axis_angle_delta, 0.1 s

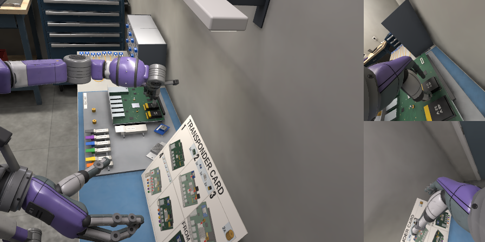R 421 -356 413, 86 43 -27, 35 -89 -30, 96, tips 15 -12 123, 21 106 124, 4 106 125, -13 107 122. L 641 394 63, 0 0 -100, 0 -100 0, 27, tips 15 -18 124, 15 -76 125, 7 -44 74, -10 -40 66. Base. Camera 397 -669 815, 28 74 -61, 96 -26 11

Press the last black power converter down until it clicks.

left position: 0.0 0.2 0.0; rotation: 0.92 -0.40 -0.02 0.3; gripper: 1.9; thumb: 0.0 -0.8 0.0; index: 0.0 0.8 0.0; middle: 0.0 0.0 0.0; ring: 0.0 0.0 0.0
base: 0.0 0.0 0.0
